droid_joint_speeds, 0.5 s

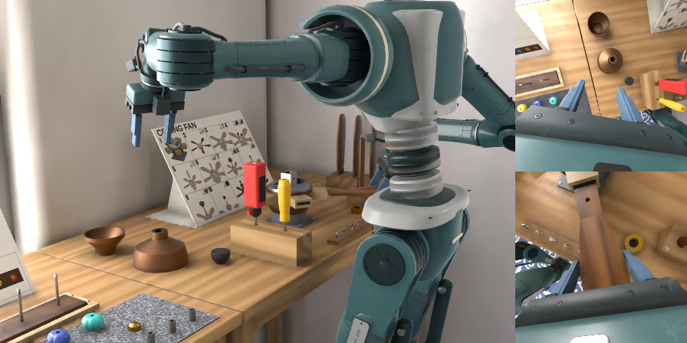R joints -45 24 30 124 57 -68 -49, 239 -364 860, 39 27 -88, 59 -81 1, 76. L joints 96 74 -93 118 86 -73 20, 448 297 1102, 31 -14 -94, -43 -90 0, 58. Torso joints 503. Base. Camera -518 1308 1358, 55 -80 -23, -83 -56 -1

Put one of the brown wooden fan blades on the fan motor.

[0.04, 0.01, -0.04, 0.01, -0.04, -0.01, 0.04, 0.39, 0.00, 0.00, 0.00, 0.00, 0.00, 0.00, 0.00, 0.47, 0.000, 0.000, 0.000, 0.000]
